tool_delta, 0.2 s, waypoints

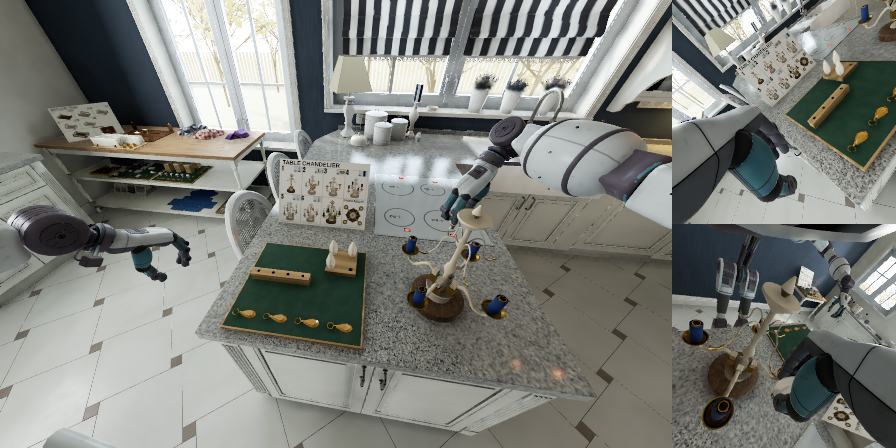R 386 431 561, -1 100 2, -89 0 -45, 23, tips 21 37 153, 30 81 154, 6 81 154. L -462 498 408, -1 100 0, -47 0 -89, 40, tips 22 -28 153, 30 -89 155, 6 -88 155. Base. Head 13 40. Camera 696, 0 64 77, 100 0 0

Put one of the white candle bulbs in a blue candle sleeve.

R544473508500503472485t502523493i499484495m500493498 L500500500500500500501t500500500i500500500m500500500 B500500500 E499500
